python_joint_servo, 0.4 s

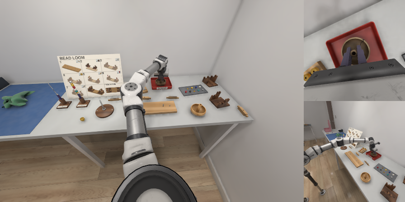R joints -23 96 93 51 96 66 -28, 1022 -36 52, 47 -3 -88, -4 -100 1, 17. Torso joints 543. Camera 252 4 519, 72 4 -69, 5 -100 0
arm.servo_j([-0.399, 1.671, 1.624, 0.885, 1.672, 1.154, -0.491])
arm.gripper.move(0.017)
torso.move(0.543)

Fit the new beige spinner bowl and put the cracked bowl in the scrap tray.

arm.gripper.move(0.040)
